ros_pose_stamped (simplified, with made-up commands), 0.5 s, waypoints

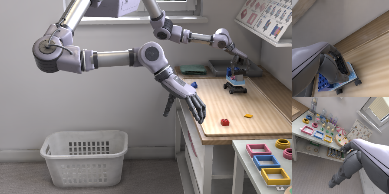R 397 -406 255, 0 0 -100, 100 0 0, 96, tips 15 -12 123, 26 105 124, 5 106 125, -16 106 122, -40 102 103. L 494 580 136, 2 -1 -100, -89 -47 -2, 57, tips 15 -9 124, 24 -81 125, 5 -81 125, -12 -43 56, -28 -40 50. Base. Camera 640 -1540 732, -29 90 -34, 95 31 -1
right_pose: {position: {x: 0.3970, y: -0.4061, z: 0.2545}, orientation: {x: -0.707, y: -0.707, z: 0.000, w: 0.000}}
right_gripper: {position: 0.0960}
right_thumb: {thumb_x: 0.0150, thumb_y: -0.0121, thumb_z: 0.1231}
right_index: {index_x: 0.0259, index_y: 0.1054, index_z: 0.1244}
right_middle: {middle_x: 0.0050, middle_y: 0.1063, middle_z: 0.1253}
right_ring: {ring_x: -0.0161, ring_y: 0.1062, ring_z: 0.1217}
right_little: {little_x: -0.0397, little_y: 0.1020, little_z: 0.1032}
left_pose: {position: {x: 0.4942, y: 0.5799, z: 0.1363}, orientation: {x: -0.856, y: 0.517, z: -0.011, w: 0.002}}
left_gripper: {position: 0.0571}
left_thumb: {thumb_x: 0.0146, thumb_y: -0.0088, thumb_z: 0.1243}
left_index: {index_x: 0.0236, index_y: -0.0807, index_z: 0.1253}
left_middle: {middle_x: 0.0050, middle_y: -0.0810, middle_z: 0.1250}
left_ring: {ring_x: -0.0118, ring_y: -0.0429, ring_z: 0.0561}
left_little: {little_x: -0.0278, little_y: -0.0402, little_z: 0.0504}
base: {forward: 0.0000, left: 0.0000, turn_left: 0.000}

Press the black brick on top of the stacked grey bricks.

right_pose: {position: {x: 0.3969, y: -0.4063, z: 0.2545}, orientation: {x: -0.707, y: -0.707, z: 0.000, w: 0.000}}
right_thumb: {thumb_x: 0.0150, thumb_y: -0.0120, thumb_z: 0.1231}
left_pose: {position: {x: 0.4941, y: 0.5795, z: 0.1357}, orientation: {x: -0.855, y: 0.518, z: -0.011, w: 0.002}}
left_gripper: {position: 0.0605}
left_thumb: {thumb_x: 0.0147, thumb_y: -0.0077, thumb_z: 0.1243}
left_index: {index_x: 0.0236, index_y: -0.0827, index_z: 0.1251}
left_middle: {middle_x: 0.0050, middle_y: -0.0835, middle_z: 0.1247}
left_ring: {ring_x: -0.0116, ring_y: -0.0425, ring_z: 0.0560}
left_little: {little_x: -0.0276, little_y: -0.0403, little_z: 0.0503}
